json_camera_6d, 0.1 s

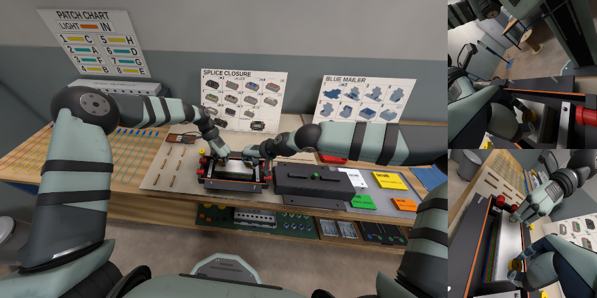R 97 61 590, 1 66 75, -73 -51 45, 9, tips 13 24 104, 14 54 106, 6 37 57, -8 34 51. L -14 54 596, 0 65 76, -78 -48 41, 10, tips 12 -24 104, 13 -55 105, 5 -37 58, -8 -34 52. Base. Head 6 49. Camera 582, 0 -66 -75
{"right": {"position": [0.097, 0.061, 0.590], "rotation": [-0.681, 0.553, -0.480, -0.732, -0.507, 0.455], "gripper": 0.009, "thumb": [0.013, 0.024, 0.104], "index": [0.014, 0.054, 0.106], "middle": [0.006, 0.037, 0.057], "ring": [-0.008, 0.034, 0.051]}, "left": {"position": [-0.014, 0.054, 0.596], "rotation": [-0.629, 0.588, -0.508, -0.777, -0.476, 0.411], "gripper": 0.010, "thumb": [0.012, -0.024, 0.104], "index": [0.013, -0.055, 0.105], "middle": [0.005, -0.037, 0.058], "ring": [-0.008, -0.034, 0.052]}, "base": [0.000, 0.000, 0.000], "head": [0.103, 0.852]}

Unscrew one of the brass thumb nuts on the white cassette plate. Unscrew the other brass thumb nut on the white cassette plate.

{"right": {"position": [0.098, 0.062, 0.590], "rotation": [-0.250, 0.728, -0.639, -0.968, -0.186, 0.166], "gripper": 0.000, "thumb": [0.014, 0.035, 0.101], "index": [0.016, 0.040, 0.101], "middle": [0.006, 0.037, 0.055], "ring": [-0.008, 0.034, 0.049]}, "left": {"position": [-0.016, 0.053, 0.596], "rotation": [-0.208, 0.746, -0.633, -0.978, -0.155, 0.138], "gripper": 0.000, "thumb": [0.013, -0.035, 0.101], "index": [0.014, -0.043, 0.101], "middle": [0.005, -0.037, 0.056], "ring": [-0.008, -0.034, 0.051]}, "base": [0.000, 0.000, 0.000], "head": [0.103, 0.851]}
